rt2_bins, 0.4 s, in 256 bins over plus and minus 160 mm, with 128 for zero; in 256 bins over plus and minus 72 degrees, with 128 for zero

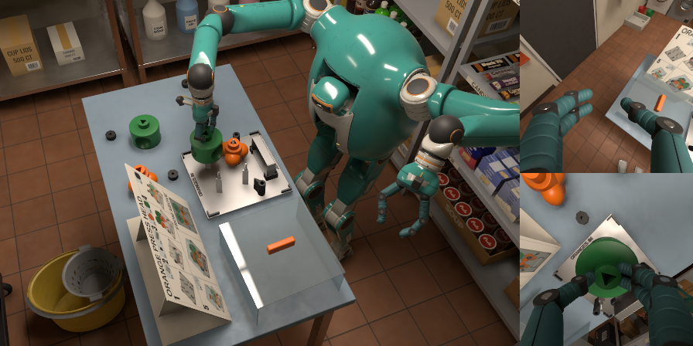R 532 -124 183, -1 -1 -100, -81 -58 1, 28, tips 0 -23 144, 12 23 146, -12 23 146. L 425 503 379, 65 20 -74, 31 -95 1, 39, tips 0 29 146, 12 -27 147, -12 -27 147. Base. Camera 1070 797 1376, -39 -47 -79, -80 60 3

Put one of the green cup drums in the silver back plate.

0 128 128 121 128 128 128 228 128 128 128 128 128 128 128 128 128 128 128 128 128 128 128 174 128 128 128 128 128 128 128 128 128 128 128 128
